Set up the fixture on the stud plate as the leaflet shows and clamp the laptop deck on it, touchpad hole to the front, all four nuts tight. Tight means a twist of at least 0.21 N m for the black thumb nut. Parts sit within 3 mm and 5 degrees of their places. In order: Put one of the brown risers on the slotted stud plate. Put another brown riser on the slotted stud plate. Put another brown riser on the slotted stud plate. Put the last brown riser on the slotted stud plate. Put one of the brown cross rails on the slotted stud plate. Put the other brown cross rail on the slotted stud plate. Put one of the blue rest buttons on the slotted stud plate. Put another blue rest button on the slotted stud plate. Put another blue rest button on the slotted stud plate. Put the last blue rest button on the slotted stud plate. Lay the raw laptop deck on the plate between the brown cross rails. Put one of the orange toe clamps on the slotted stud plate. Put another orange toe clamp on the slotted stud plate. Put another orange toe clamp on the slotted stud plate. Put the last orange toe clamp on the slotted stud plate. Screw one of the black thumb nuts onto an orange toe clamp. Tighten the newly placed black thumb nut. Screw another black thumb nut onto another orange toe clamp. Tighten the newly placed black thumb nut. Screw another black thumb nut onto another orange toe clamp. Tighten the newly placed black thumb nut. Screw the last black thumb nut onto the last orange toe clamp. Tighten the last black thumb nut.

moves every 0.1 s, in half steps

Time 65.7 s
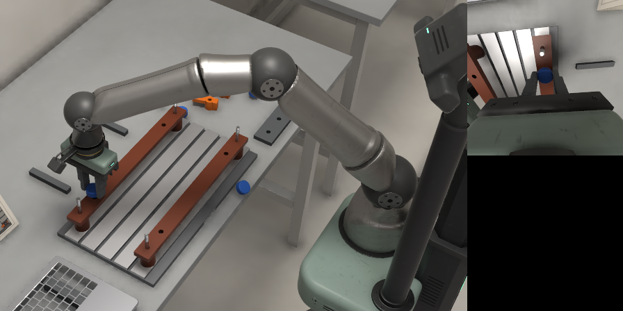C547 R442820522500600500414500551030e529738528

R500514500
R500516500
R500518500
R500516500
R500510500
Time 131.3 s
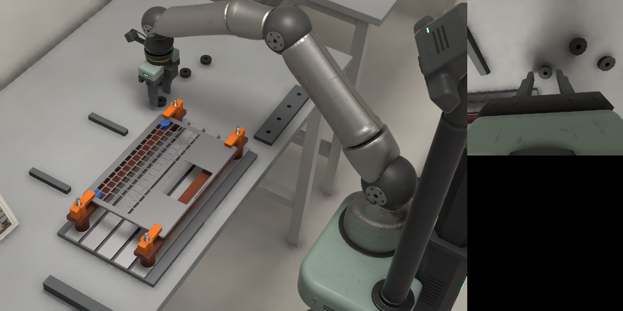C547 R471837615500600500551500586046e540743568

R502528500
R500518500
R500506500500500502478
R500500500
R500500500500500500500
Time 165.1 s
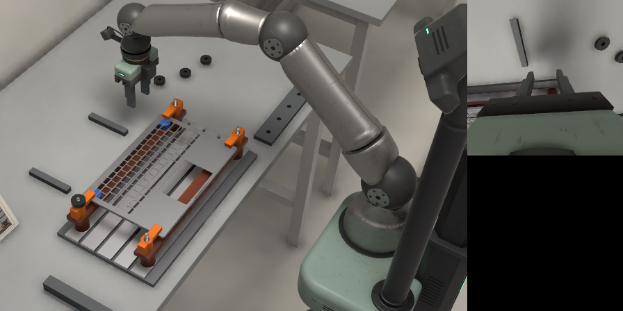C547 R460824603500600500544500590046e537742562

R532526624500416500500
R531528619500420500500
R528530608500426500500
R519530577502446500500
R511532544502468500500
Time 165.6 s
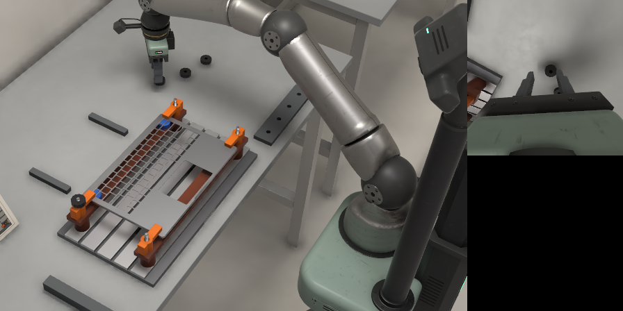C547 R468832633500600500477500597046e540755581

R504520517500486500500
hold
R500500500
R500500498502500500500
hold
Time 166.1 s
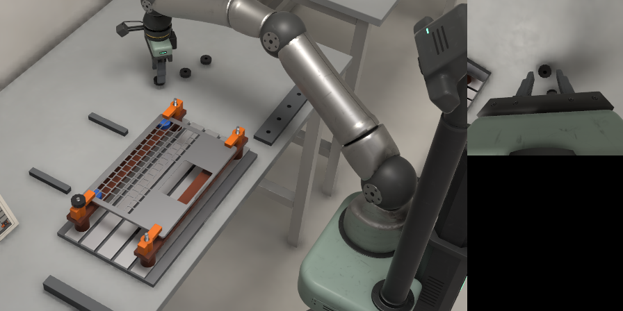C547 R468834635500600500471500596046e540757583

hold
hold
R500510500
R502520500
R502528500
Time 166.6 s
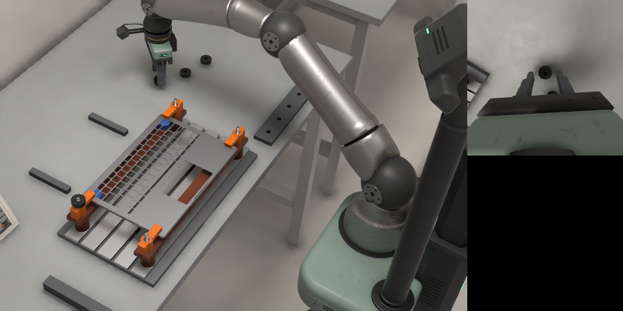C547 R469837635500600500470500596046e540757583

R502528500
R502518500
R500506500500500500478
hold
hold
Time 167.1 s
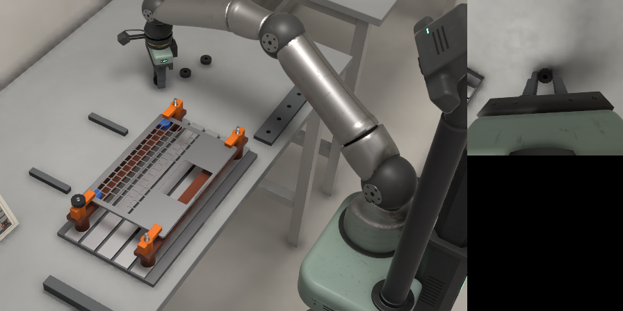C547 R469841635500600500470500596028e539758583

hold
R500498500500500500494
R500484500
R500464498500496500500
R506434485500484500500
R510412469500466500500
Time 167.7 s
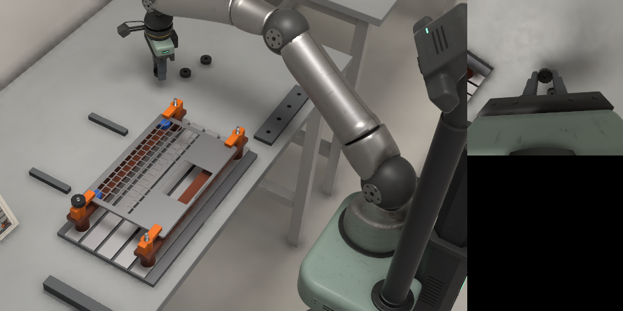C547 R469833634500600500465500594028e541755582

R516418446500440500500
R521442425498416500500
R523456417498406500500e552436476
R524462415500404500500e551444478
R524466415500402500500
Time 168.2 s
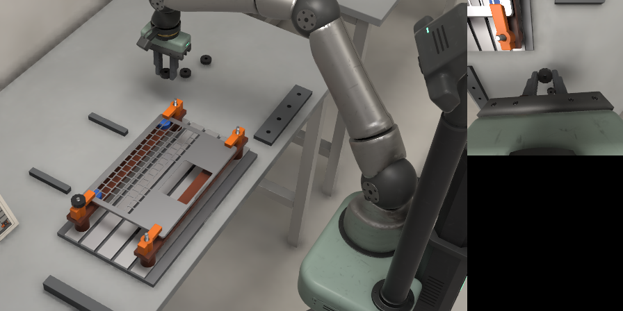C547 R475815612499600500406499534028e554737574

R524468415500402500500
R523470417500404498500
R522474421499408498500
R516490438498428500500
R512506460498454500500
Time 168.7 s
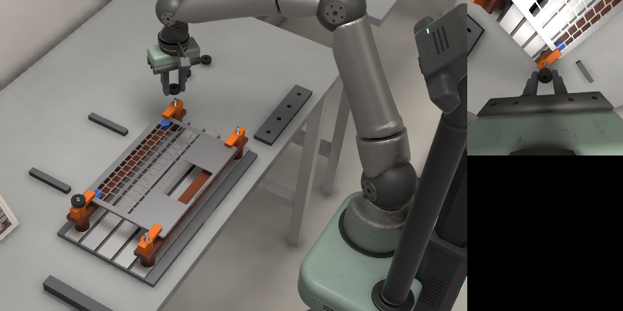C547 R481810592500600500410500456028e564727567

R505510481500478500500
R501504494500494500500
hold
hold
R500500500500500500500
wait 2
R500502502
R499506504
